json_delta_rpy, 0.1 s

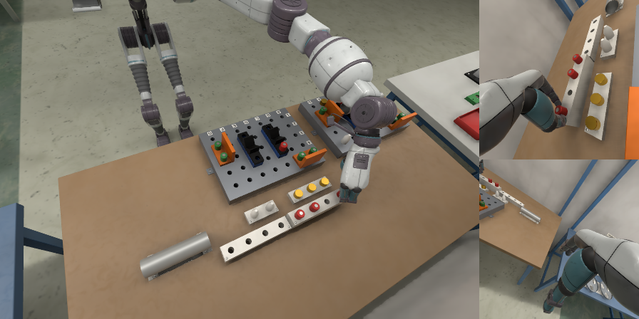R 542 -404 316, 0 0 -100, 100 0 0, 119, tips 21 -14 152, 30 130 154, 6 130 155. L 1069 411 78, 20 17 -97, -76 64 -4, 10, tips 21 -36 153, 23 -80 155, 9 -54 93. Base. Camera 1169 -41 674, -45 27 -85, 38 92 9

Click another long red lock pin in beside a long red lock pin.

{"left": {"grip": 0.00, "thumb": {"thumb_x": 0.6, "thumb_y": -7.4, "thumb_z": -2.1}, "index": {"index_x": 1.5, "index_y": 7.0, "index_z": -2.6}, "middle": {"middle_x": 0.0, "middle_y": 0.5, "middle_z": -1.5}}}
